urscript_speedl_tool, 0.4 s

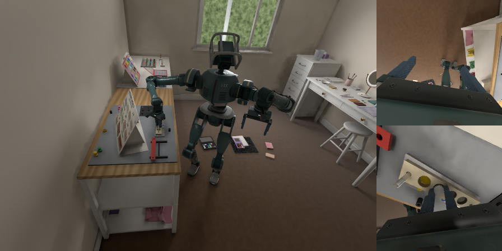R -165 855 1166, 6 100 8, -78 0 62, 24. L 396 588 810, 0 100 0, -92 0 40, 110. Base. Camera 906, 4 59 81, 100 -7 0

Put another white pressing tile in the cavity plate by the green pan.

speedl(in_tool([0.000, 0.000, 0.000, 0.00, 0.00, 0.00]), a=5) # right
rq_move(165) # right
speedl(in_tool([0.000, 0.000, 0.000, 0.00, 0.00, 0.00]), a=5) # left
rq_move(0) # left
set_base([0.000, 0.000, 0.000])
